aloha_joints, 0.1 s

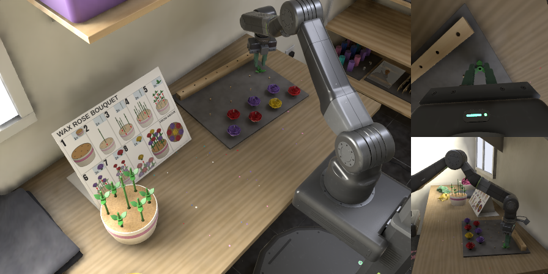R joints 24 71 45 0 64 13, 671 -337 866, 0 0 -100, -59 -81 0, 22. Torso joints 525. Base. Camera -121 824 1988, 45 -47 -76, -72 -69 0
[0.411, 1.237, 0.786, -0.001, 1.115, 0.219, 0.20, 0.525, 0.000, 0.000, 0.000]

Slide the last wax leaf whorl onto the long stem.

[0.410, 1.254, 0.786, -0.001, 1.097, 0.219, 0.20, 0.525, 0.000, 0.000, 0.000]
